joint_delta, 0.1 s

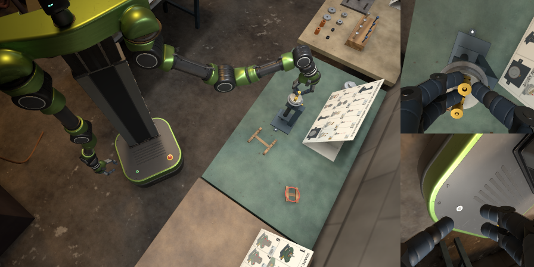R joints 101 -5 30 40 -41 95, 100 -253 403, -4 54 -84, -72 57 40, 29, tips 0 -24 145, 12 23 147, -12 23 146. L joints 67 51 69 14 -81 161, 380 854 1024, 1 0 -100, 70 71 1, 8, tips 0 13 146, 12 -13 147, -12 -12 147. Torso joints 580. Base. Camera 788 142 2042, -37 15 -92, 41 91 -2

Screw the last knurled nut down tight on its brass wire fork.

R500500500500500500499i500500500m500500500 L496500498478502523492t500497499i500502499m500502499
